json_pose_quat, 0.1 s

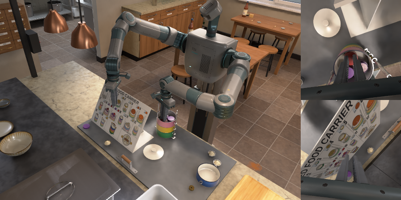R 700 -199 251, 0 0 -100, 87 50 0, 13. L 504 30 156, 1 0 -100, -17 -99 0, 14. Base. Camera 1393 709 1102, -60 -54 -59, -69 72 4
{"right": {"position": [0.700, -0.199, 0.251], "rotation": [0.001, 0.499, 0.866, 0.000], "gripper": 0.013}, "left": {"position": [0.504, 0.030, 0.156], "rotation": [0.001, -0.996, 0.087, -0.003], "gripper": 0.014}, "base": [0.000, 0.000, 0.000]}

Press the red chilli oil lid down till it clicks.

{"right": {"position": [0.701, -0.199, 0.250], "rotation": [0.001, 0.499, 0.866, -0.001]}, "left": {"position": [0.503, 0.031, 0.157], "rotation": [0.002, -0.996, 0.086, -0.001]}}
